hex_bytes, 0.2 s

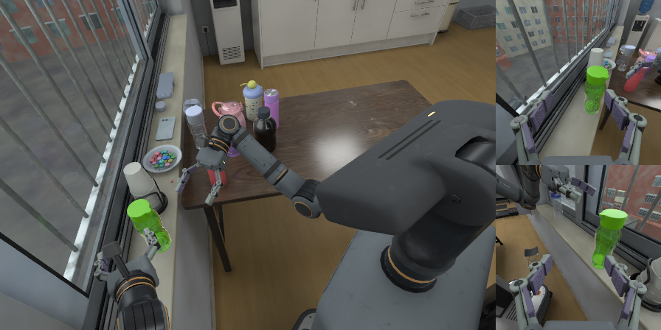R -202 606 473, -43 35 -83, -89 0 46, 90. L -317 547 297, -51 34 79, 84 0 54, 90. Camera 865, -6 72 69, 100 8 0

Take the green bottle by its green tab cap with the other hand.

8008008018008008002647F686085B7C980D80F26A
